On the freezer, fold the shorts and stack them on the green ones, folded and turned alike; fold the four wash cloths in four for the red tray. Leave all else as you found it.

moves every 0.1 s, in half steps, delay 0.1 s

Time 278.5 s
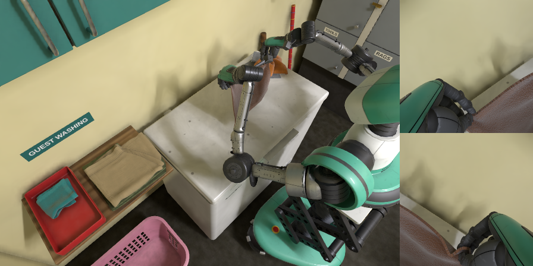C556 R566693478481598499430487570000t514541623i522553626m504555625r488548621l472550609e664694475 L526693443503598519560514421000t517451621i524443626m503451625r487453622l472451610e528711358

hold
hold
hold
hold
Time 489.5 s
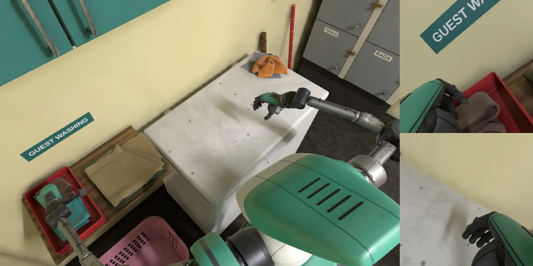C556 R561729435480598503442486580050t515514625i521579625m504579625r487580622l472582609e657685368 L343751351471591530564541435045t515495625i515412626m507456574r490460566l479461559e433709264

L511466474499502497500t500498500i500502500m500500501r500500501l500500501
L508466479498502496500t500492499i500508499m499500500r500500501l501500500
L507464484497502493500t499504500i499496500m500500502l500500501
L506464482494504490500t499500500i500501500
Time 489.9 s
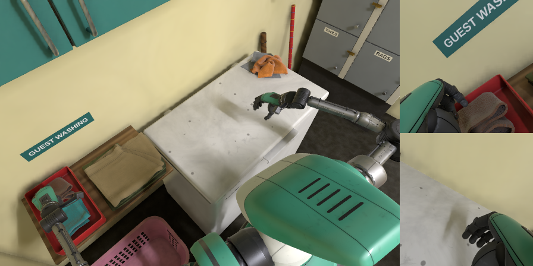C556 R561729435480598503442486580050t515514625i521579625m504579625r487580622l472582609e657685368 L345744347474592529564539434032t515486624i515421625m506457574r490460566l479461559e433705258

L505462484493504489500t500501500
L503464488494504490500i500501500
L501478494497504493500t500498500
L501492498t500499500
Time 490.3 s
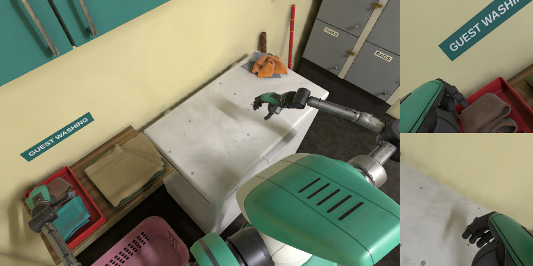C556 R561729435480598503442486580050t515514625i521579625m504579625r487580622l472582609e657685368 L346737344481595526565532431033t515486624i515420626m507457574r490460566l478461559e432702257

hold
hold
L494510518495498497500t500499500i500502500
L491520539490496494500i500501500
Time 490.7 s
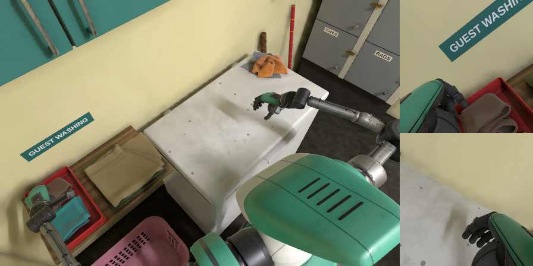C556 R561729434480598503442486580050t515514625i521579625m504579625r487580622l472582609e657685368 L345738345482595525565530431032t515486624i515421626m507457574r490460566l478461559e432703260

L490526548486496492500t500494499i500506499m500500499r500500499l501500500
L491526546487496495500t500500499i500501500m499500500r500500501
L494524538489498496500t500501500r500500501
L494524529490498497500t500501500
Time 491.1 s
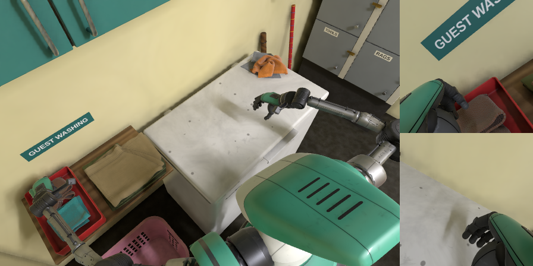C556 R561729435481598503442486580050t515514625i521579625m504579625r487580622l472582609e657685368 L344744354487598515568520430029t515484624i515423626m506457574r490460566l479461559e432703277

L497524521494498499500
L499526513
L499528506498498499500r500500499
L499532502i500501500
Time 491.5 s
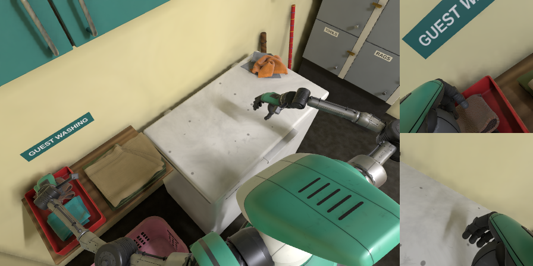C556 R561729435481598503442486580050t515514625i521579625m504579625r487580622l472582609e657685368 L343750357489599512569517430029t515484624i515423626m506457574r490460566l479461559e433703285

L502534501
L501536498
L500532500
L500528500
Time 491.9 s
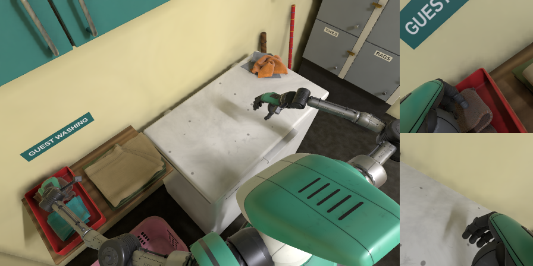C556 R561729435480598503442486580050t515514625i521579625m504579625r487580622l472582609e657685368 L343757357489599512570516430029t515483624i515423626m506457574r490460566l479461559e435705288

L500522500
L502516501t500498501i500503500
L503512499t500493500i500508499
L502512497502500501500t502477495i502524494m501500497r500500498l500500498
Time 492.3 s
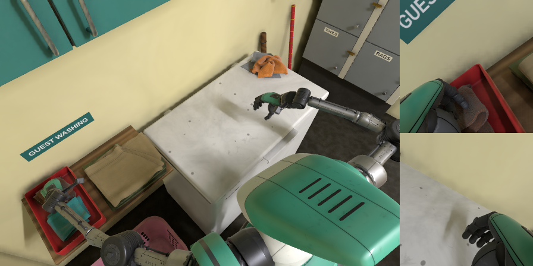C556 R562729435480598503442486580050t515514625i521579625m504579625r487580622l472582609e657685368 L344759357488599512570517430027t514482624i515424626m506457574r490460566l479461559e435706290

L502512497t505462487i505538485r500500497
L503510495501500503500t505461484i506538482m500500497r500500497l501500497
L506506494502500504500t503475490i504525489m500500497r500500497
L507504492t502482493i503520492m500500497r500500497l501499498
